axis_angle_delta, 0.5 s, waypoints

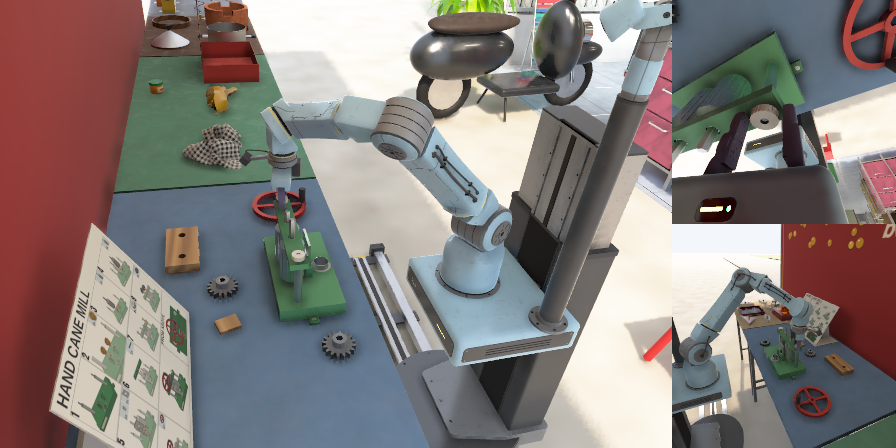R 513 -175 966, -1 -1 -100, -23 -97 1, 41. Base. Camera 689 934 1650, -23 -79 -57, -97 24 5

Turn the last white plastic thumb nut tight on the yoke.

position: 2.1 0.7 0.0; rotation: -0.01 0.00 1.00 67.0
base: 0.0 0.0 0.0
